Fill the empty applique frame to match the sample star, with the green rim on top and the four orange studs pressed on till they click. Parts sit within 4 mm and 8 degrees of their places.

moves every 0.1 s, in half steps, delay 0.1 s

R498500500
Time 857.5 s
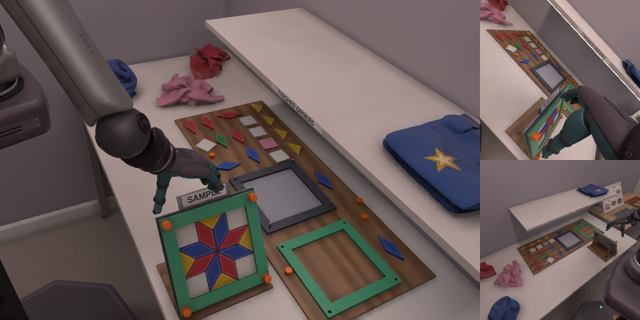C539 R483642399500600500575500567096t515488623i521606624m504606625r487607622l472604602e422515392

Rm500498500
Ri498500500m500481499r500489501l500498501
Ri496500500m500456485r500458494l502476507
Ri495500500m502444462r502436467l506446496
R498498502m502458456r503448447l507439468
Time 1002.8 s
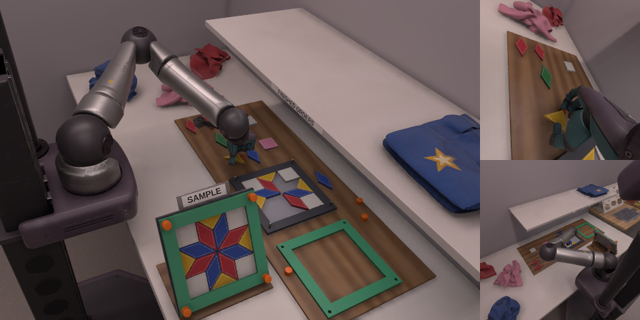C539 R510704499500600501522499598018t517524607i517568608m507545565r490543558l478541552e444628524

R493524481t500502499i501496499
R497514492m500499501r500499501l501499501
Rm500499502r500499502l501499502
R500502498
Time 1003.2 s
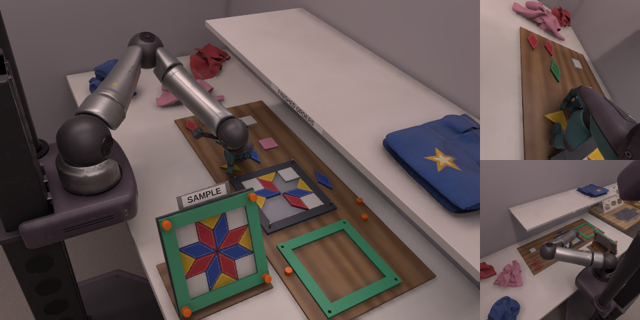C539 R509708497500600500519500598017t517524607i517568608m507544566r490542559l479541553e446630524

Rm500500502
hold
hold
Rt500501499i500498499
Rt500500499i500499500m500500499
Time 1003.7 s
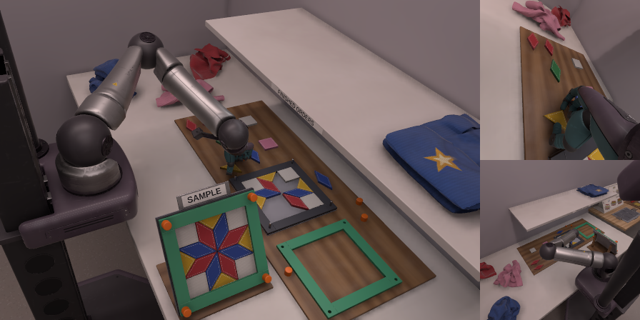C539 R509708497500600500519500598017t518524607i517568608m507544568r490542560l479540554e446630524

Rt500498500i500502500
Rt500496501i500504500
Rt500497500
Rt499499500m500500503r500500502l500500502
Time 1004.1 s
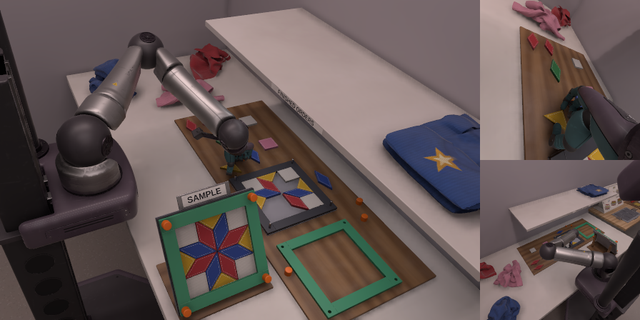C539 R509708497500600500519500598020t518522607i517570608m507544567r490542560l479540554e446630524

Ri499501499m500499505r500499504l500499504
Rm500500506r500499505l500499504
R500494498r500498503l500499503
R500486498m500500503r499500502
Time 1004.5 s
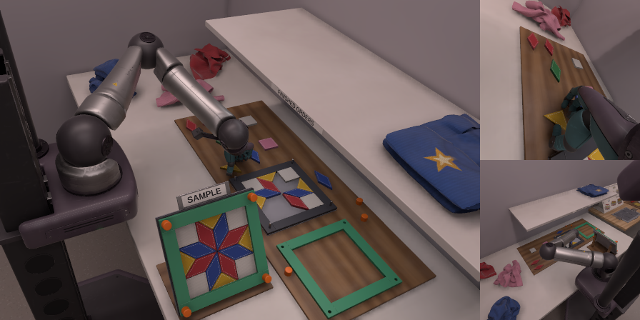C539 R509708497500600500519500598022t517521607i517572608m507543571r491541563l479540558e446630524

R500470498t500499499i500501500r500500501l500500501
R498452498r500500501e489478498
R498446498e488476498
R500454498e489480498
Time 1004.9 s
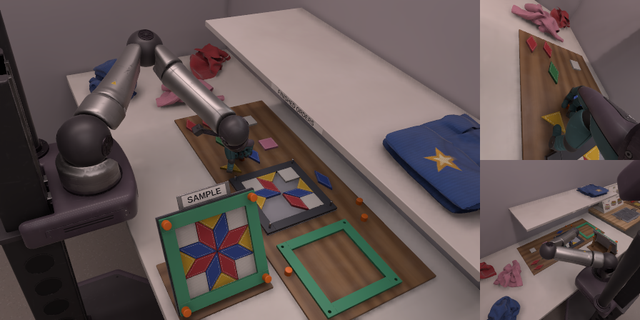C539 R510702497500600500520500598023t517520606i517573608m507543574r490540566l478539559e444626524

R500470498500502500500e493486497
R500484498500506500500
R499492496500518500500
R500498498502538500500
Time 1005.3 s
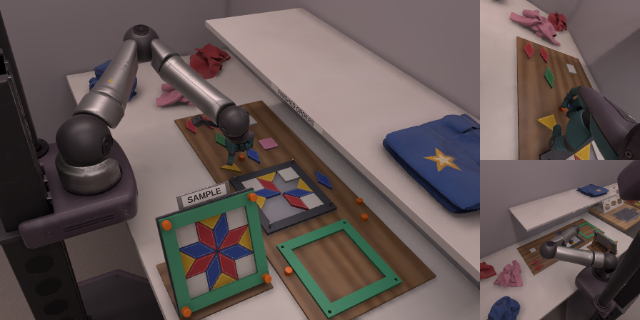C539 R510697497500600500521500598023t517520606i517573608m507543574r490540566l478539559e443624524

R500498498500560500500e440494508
R498498498500578500500
R497498496500592500500e392500510
R497498496500598498500
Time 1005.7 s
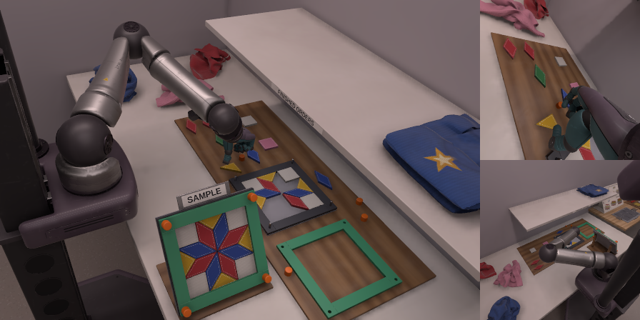C539 R510697497499600500554501584023t517520606i517573608m507543574r490540566l478539559e430623525

R499500496500600498500
R500498498500602498500e375502490
R500498498500598498500
R500498498500594498500
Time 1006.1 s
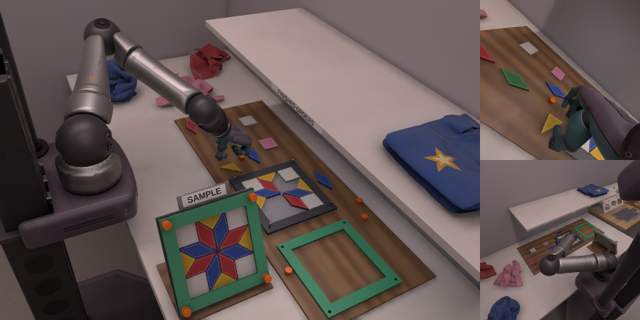C539 R509697497499600500592501539023t517520606i517573608m507543574r490540566l478539559e410622524

R500498498498588498500
R500498500498582498500
R502498502498578498500e457534497
R502498500500582498500
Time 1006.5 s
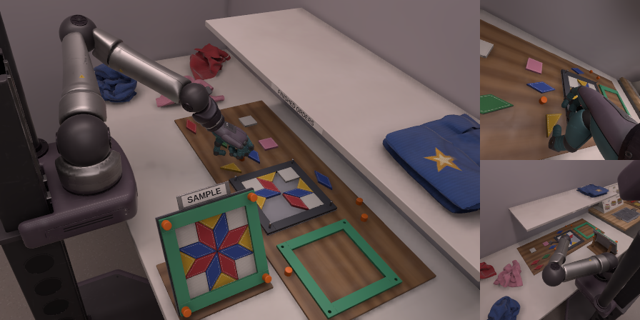C539 R509697497499600501600501494023t517520606i517573608m507543574r490540566l478539559e402620521

R502498498500590498500
R501498496500598498500
R501498496498602498500
R501498496498602500500e548576521
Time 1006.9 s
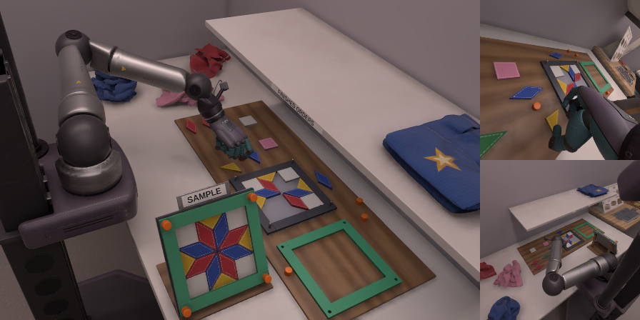C539 R509697497500600501580500440023t517520606i517573608m507543574r490540566l478539559e399637524

R499498496500602500500
R499500496500602500500e578538520
R499502496500602500500
R500500498500594500500e587512512
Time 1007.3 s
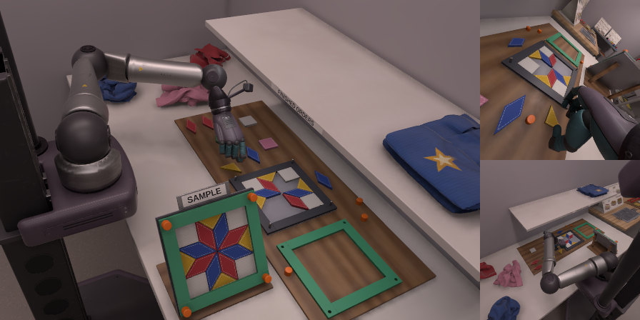C539 R509697497501600500533500405023t517520606i517573608m507543574r490540566l478539559e411645527

R500496498502584500500
R500498498502564502500e566498505
R500498498502542502500
R500502498
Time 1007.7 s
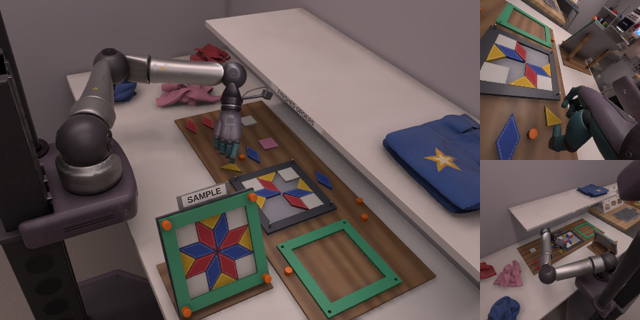C539 R509697497501600499486500401023t517520606i517573608m507543574r490540566l478539559e422646528

R500504498502508500500
R500514498
R499526496
R499530496
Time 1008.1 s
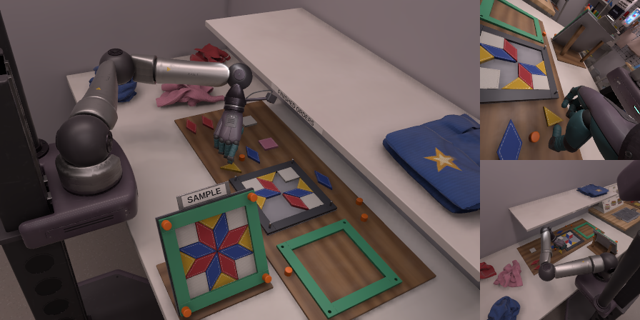C539 R509698497501600500480500402023t517520606i517573608m507543574r490540566l478539559e423646528

R497524496
R499514496500500500500
hold
R500502498
